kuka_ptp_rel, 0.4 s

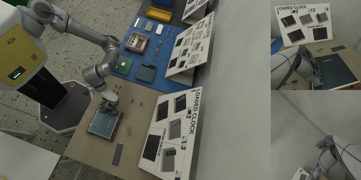R joints 160 32 130 144 -55 -80 -61, 484 -343 1196, 80 59 -14, 58 -81 -6, 104, tips 9 -10 133, 25 112 135, 7 113 135, -11 113 131. L joints 39 34 -33 121 -148 89 -96, 552 30 843, 4 -48 -87, -97 -24 9, 16, tips 16 -28 122, 18 -72 124, 7 -47 80, -11 -44 71. Torso joints 634. Camera 733 -98 1585, -14 39 -91, 88 46 7

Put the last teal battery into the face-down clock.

R: PTP_REL {A1 -0.03, A2 0.03, A3 -0.01, A4 0.03, A5 0.00, A6 -0.06, A7 -0.06}
L: PTP_REL {A1 0.15, A2 -4.25, A3 1.57, A4 -7.91, A5 -11.89, A6 -4.08, A7 7.11}
L: GRIP(9.2)
L: SET_thumb({thumb_x 0.0, thumb_y -3.7, thumb_z -0.7})
L: SET_index({index_x 0.5, index_y 3.3, index_z -0.3})
